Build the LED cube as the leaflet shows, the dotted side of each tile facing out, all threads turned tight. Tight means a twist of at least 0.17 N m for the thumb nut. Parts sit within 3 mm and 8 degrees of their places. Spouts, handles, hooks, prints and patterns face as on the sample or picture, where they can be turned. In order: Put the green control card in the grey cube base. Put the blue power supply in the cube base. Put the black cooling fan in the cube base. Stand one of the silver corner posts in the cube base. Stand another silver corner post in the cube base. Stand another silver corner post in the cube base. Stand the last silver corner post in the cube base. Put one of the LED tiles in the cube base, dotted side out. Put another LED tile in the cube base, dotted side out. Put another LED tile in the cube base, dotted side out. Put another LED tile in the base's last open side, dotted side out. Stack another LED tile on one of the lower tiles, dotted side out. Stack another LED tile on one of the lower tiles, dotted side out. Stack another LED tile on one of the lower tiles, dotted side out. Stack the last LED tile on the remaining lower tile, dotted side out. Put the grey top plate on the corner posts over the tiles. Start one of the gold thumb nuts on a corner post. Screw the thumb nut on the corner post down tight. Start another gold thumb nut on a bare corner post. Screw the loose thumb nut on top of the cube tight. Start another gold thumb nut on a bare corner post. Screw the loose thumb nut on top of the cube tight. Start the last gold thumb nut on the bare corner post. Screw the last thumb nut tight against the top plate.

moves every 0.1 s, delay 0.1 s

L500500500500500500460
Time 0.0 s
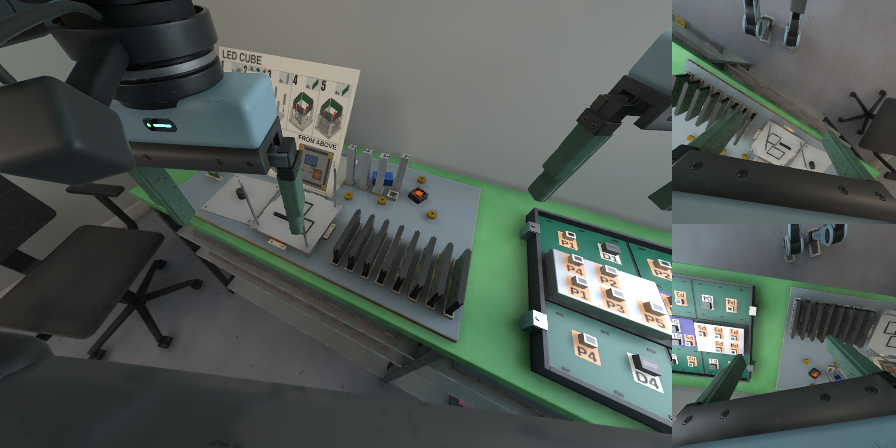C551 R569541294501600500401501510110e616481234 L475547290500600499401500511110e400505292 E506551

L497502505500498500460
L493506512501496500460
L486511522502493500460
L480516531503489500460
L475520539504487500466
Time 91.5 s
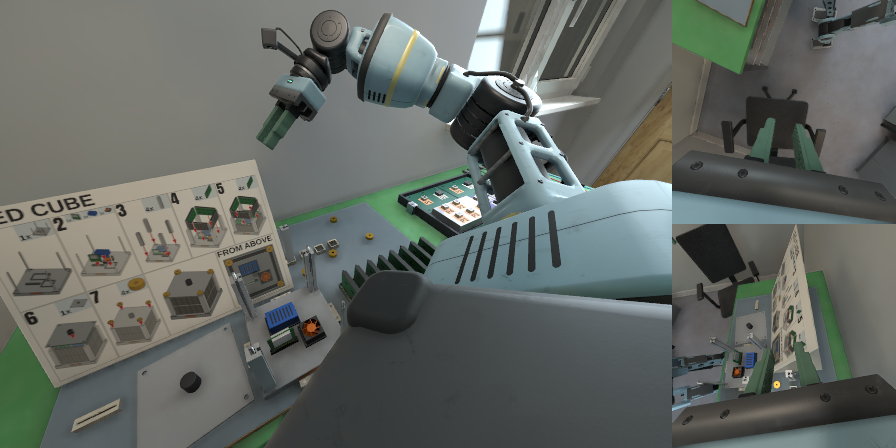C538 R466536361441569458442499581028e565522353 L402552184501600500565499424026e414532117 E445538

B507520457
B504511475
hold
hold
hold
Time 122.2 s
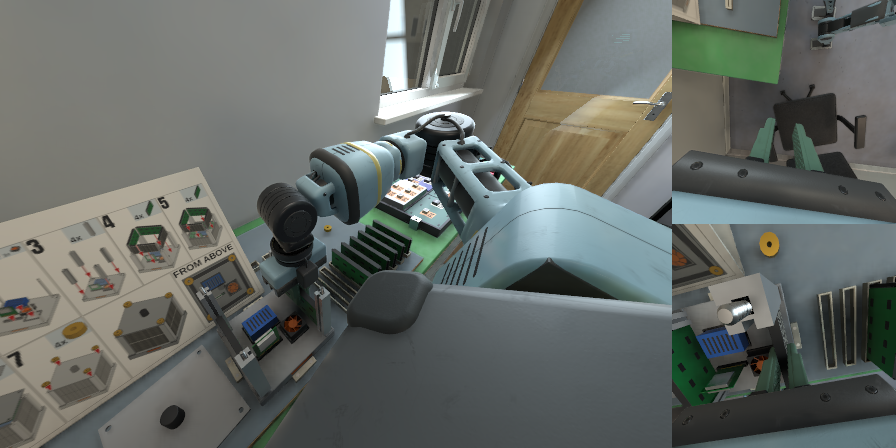C538 R483602320500600501570499572011e549535357 L402552184501600500565499424026e414532117 E445538

hold
hold
R499498500
R499492500
R500483500
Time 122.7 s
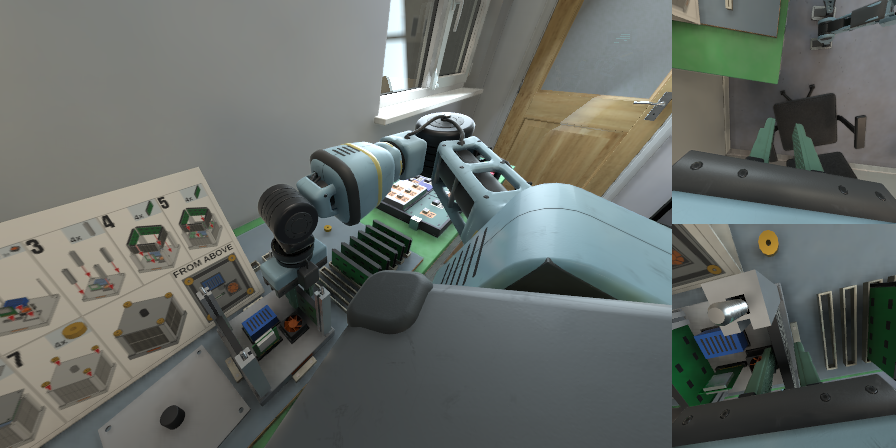C538 R483602320500600501570499572028e549534357 L402552184501600500565499424026e414532117 E445538

R501470501e506491499
R504463503500500500503e509489498
R517478514e526498498
R531498526e545511497
R540512533
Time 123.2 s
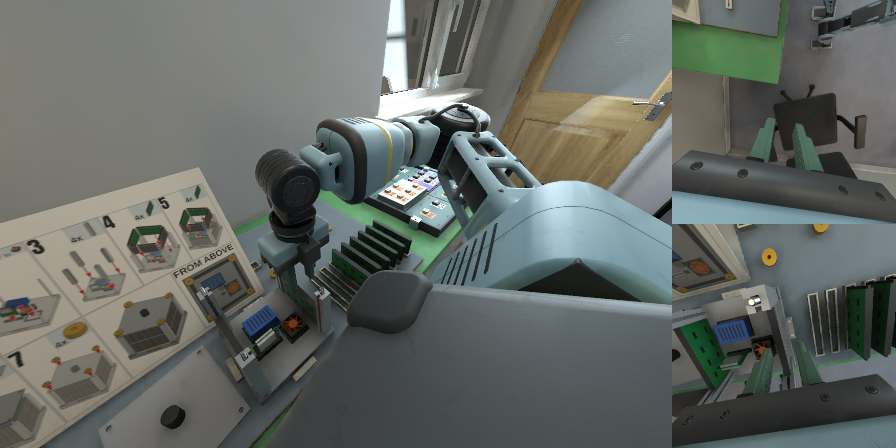C538 R488590324500600501570499572031e561534356 L402552184501600500565499424026e414532117 E445538

R541515533
R538515531
R534514527
R526511521
R517507514
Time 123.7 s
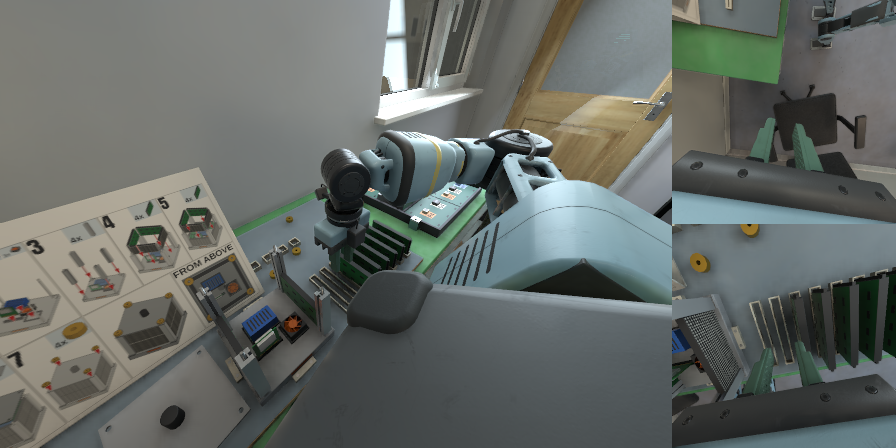C538 R507597340499600500570500572031e585543349 L402552184501600500565499424026e414532117 E445538

R508503507
hold
hold
hold
R499508501
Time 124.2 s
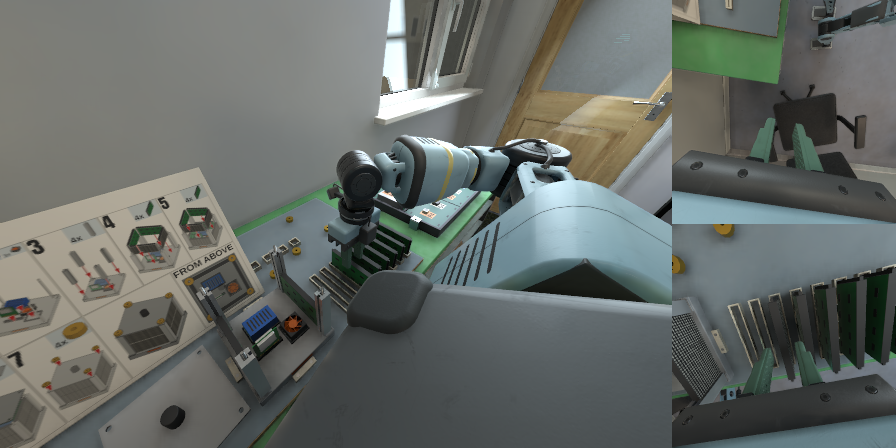C538 R510598342500600501570500572031e587544348 L402552184501600500565499424026e414532117 E445538

R499517502
R499521502
R498518501500501500500
R499511500
hold
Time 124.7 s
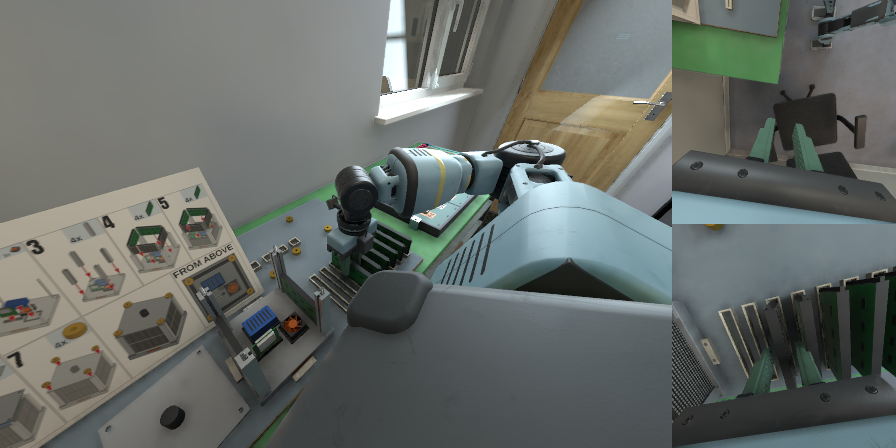C538 R510607343500600500570500571031e586544349 L402552184501600500565499424026e414532117 E445538

hold
R500500500500500500469
hold
hold
hold
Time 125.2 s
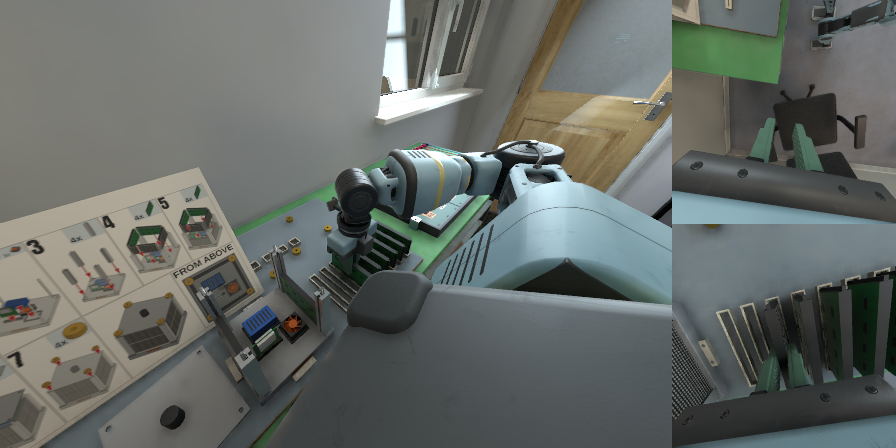C538 R510607343500600500570500571011e586544349 L402552184501600500565499424026e414532117 E445538

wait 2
R499491500
R499480500
R500465500
R500454498500502500500
R496448492500507499500
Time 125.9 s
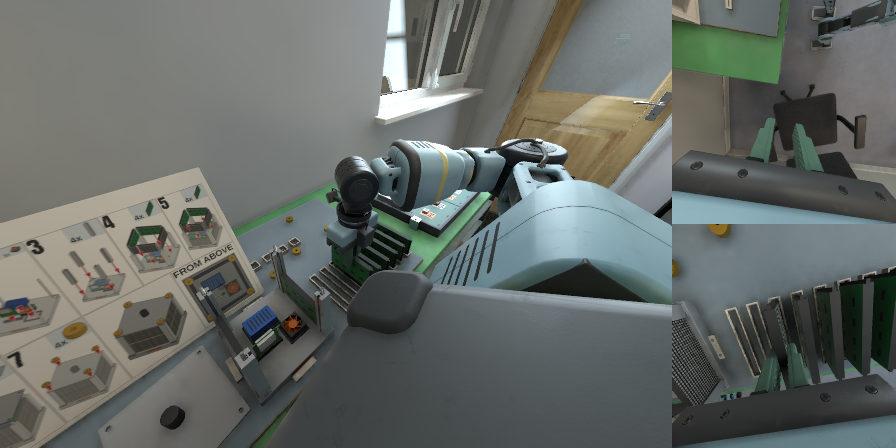C538 R510596343500600501571500571011e586543349 L402552184501600500565499424026e414532117 E445538

R491448485499514499500
R486453476499523499500e476482510
R482459467499530499500
R478464461498535500500
R476466459498539500500
